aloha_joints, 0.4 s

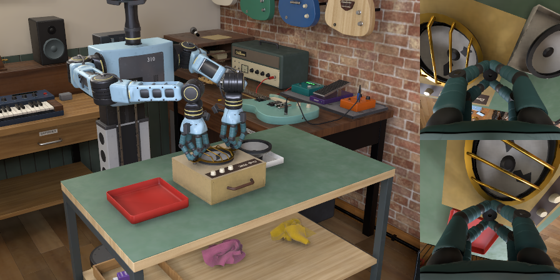R joints 88 10 -84 56 -95 93 -159, 583 -60 123, 0 0 -100, 91 42 0, 0, tips 19 -4 131, 19 7 131, -19 1 130, -19 -7 130. L joints 72 13 -55 64 -121 107 147, 578 106 123, 0 0 -100, -28 96 0, 0, tips 19 5 131, 19 -6 130, -19 -6 131, -19 5 130. Torso joints 707. Base. Camera 1904 -899 770, -77 53 -36, 57 82 -1
[1.250, 0.234, -0.963, 1.119, -2.111, 1.872, 2.557, 0.00, 0.019, 0.005, 0.131, 0.019, -0.006, 0.130, -0.019, -0.006, 0.131, -0.019, 0.005, 0.130, 1.531, 0.176, -1.468, 0.974, -1.662, 1.623, -2.780, 0.00, 0.019, -0.004, 0.131, 0.019, 0.007, 0.131, -0.019, 0.001, 0.130, -0.019, -0.007, 0.130, 0.707, 0.000, 0.000, 0.000]

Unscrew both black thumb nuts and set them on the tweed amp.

[1.280, 0.253, -1.021, 1.119, -2.052, 1.847, 2.058, 0.12, 0.019, 0.014, 0.131, 0.019, -0.015, 0.131, -0.019, -0.014, 0.131, -0.019, 0.015, 0.132, 1.527, 0.172, -1.460, 0.967, -1.668, 1.629, -2.257, 0.12, 0.019, -0.014, 0.131, 0.019, 0.014, 0.131, -0.019, 0.015, 0.132, -0.019, -0.014, 0.131, 0.707, 0.000, 0.000, 0.000]
